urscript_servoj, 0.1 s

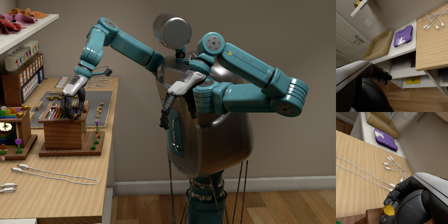R joints 140 13 -110 97 93 -52 56, 538 44 154, -1 0 -100, 85 53 -1, 17, tips 15 30 124, 24 62 125, 7 63 125. L joints 92 123 -32 130 104 -91 39, 297 469 246, 0 0 -100, -91 -42 0, 96, tips 15 12 123, 21 -106 124, 4 -106 125. Torso joints 178. Base. Camera 705 1598 638, -30 -91 -30, -95 31 1
servoj([2.4378, 0.2264, -1.9211, 1.6998, 1.6233, -0.9057, 0.9740]) # right
rq_move(209) # right
set_thumb([0.015, 0.030, 0.124]) # right
set_index([0.024, 0.062, 0.125]) # right
set_middle([0.007, 0.063, 0.125]) # right
servoj([1.6008, 2.1440, -0.5653, 2.2630, 1.8098, -1.5883, 0.6815]) # left
rq_move(0) # left
set_thumb([0.015, 0.012, 0.123]) # left
set_index([0.021, -0.106, 0.124]) # left
set_middle([0.004, -0.106, 0.125]) # left
set_torso([0.178])
set_base([0.000, 0.000, 0.0000])

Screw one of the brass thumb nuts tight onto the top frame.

servoj([2.5346, 0.0890, -1.9883, 1.6808, 1.6043, -1.0725, 1.4617]) # right
rq_move(248) # right
set_thumb([0.015, 0.035, 0.123]) # right
set_index([0.023, 0.059, 0.124]) # right
set_middle([0.007, 0.060, 0.124]) # right
servoj([1.6005, 2.1436, -0.5637, 2.2633, 1.8105, -1.5890, 0.6824]) # left
